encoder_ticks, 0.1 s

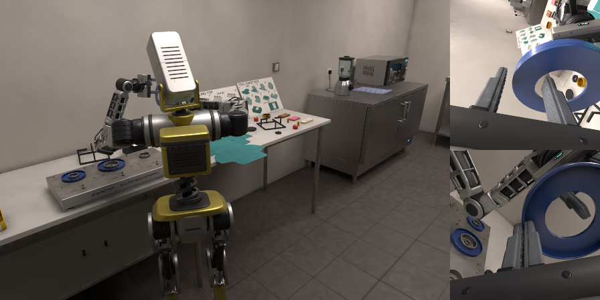R joints 88 20 -95 62 13 72 -161, 480 62 322, -39 91 16, 49 5 87, 2. L joints 58 25 -16 116 65 -73 96, 503 77 420, 64 -75 -17, -11 13 -99, 47. Torso joints 434. Base. Camera -1137 57 702, 91 -17 -37, -20 -98 -3
3054,2276,965,2759,2196,2870,213,2,2712,2338,1869,3363,2783,1218,3142,47,434,0,0,2048

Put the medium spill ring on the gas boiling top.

3055,2277,964,2761,2196,2869,215,0,2706,2351,1885,3376,2799,1210,3143,47,434,0,0,2048
